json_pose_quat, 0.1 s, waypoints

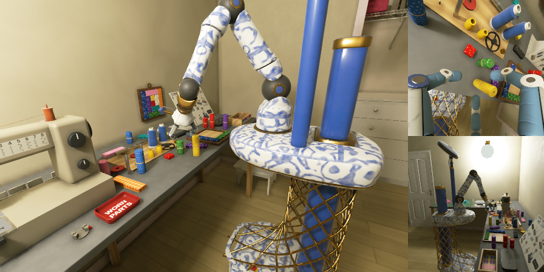R 428 180 155, 48 -30 -82, -10 -95 29, 57, tips 0 -36 138, 32 18 138, -32 18 138. Base. Camera -111 838 437, 50 -80 -34, -86 -52 -4
{"arm": {"position": [0.428, 0.180, 0.155], "rotation": [0.155, 0.955, -0.010, 0.255], "gripper": 0.057, "thumb": [0.000, -0.036, 0.138], "index": [0.032, 0.018, 0.138], "middle": [-0.032, 0.018, 0.138]}, "base": [0.000, 0.000, 0.000]}

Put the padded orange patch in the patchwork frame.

{"arm": {"position": [0.438, 0.280, 0.155], "rotation": [0.109, 0.948, 0.126, 0.271], "gripper": 0.056, "thumb": [0.000, -0.036, 0.137]}}
